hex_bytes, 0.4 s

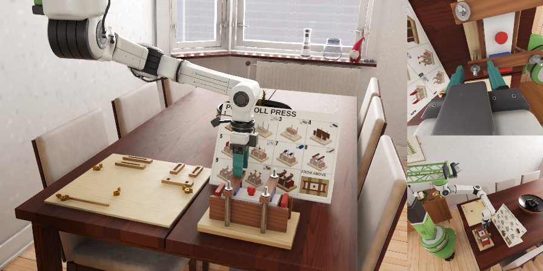R 121 539 1231, 0 100 0, -32 0 -95, 55. Base. Camera 694, 1 33 94, 100 -2 0

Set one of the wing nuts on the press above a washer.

80580477480080080067F800800800
